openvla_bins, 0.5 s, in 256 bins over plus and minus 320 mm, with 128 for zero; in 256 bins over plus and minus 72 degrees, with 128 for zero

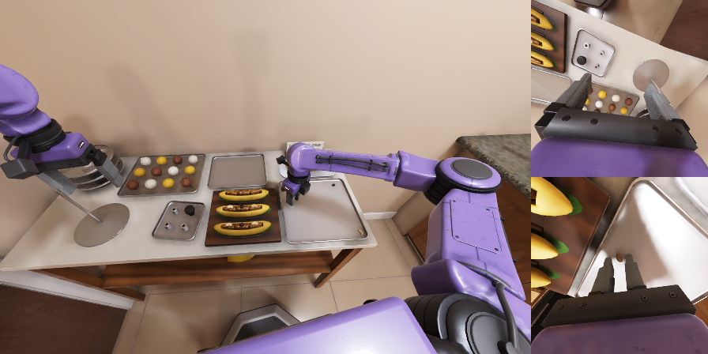R 102 82 669, -1 67 74, 70 -53 48, 23. L -407 16 423, 0 67 74, -98 16 -15, 94. Base. Camera 591, 0 -67 -75

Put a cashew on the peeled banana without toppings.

127 129 129 128 128 126 62 128 128 128 128 128 128 255 128 128 128
